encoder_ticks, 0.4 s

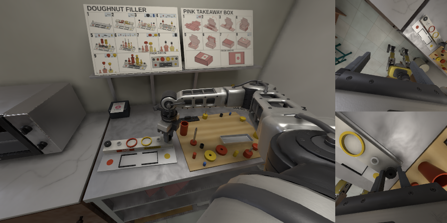R joints 73 64 -85 112 -101 83 -153, 397 -281 63, 0 0 -100, 35 -93 0, 33. L joints 160 39 -119 93 -38 107 -131, 330 200 468, 0 0 -100, 0 -100 0, 110. Torso joints 437. Base. Head -38 36. Camera 109 -53 485, 64 -49 -59, -61 -79 0
2880,2779,1081,3324,904,2995,312,33,3869,2487,689,3110,1618,3270,553,110,437,0,0,2048,1621,2458

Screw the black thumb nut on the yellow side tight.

2881,2779,1081,3324,904,2995,256,33,3869,2487,689,3110,1618,3270,553,110,437,0,0,2048,1622,2457
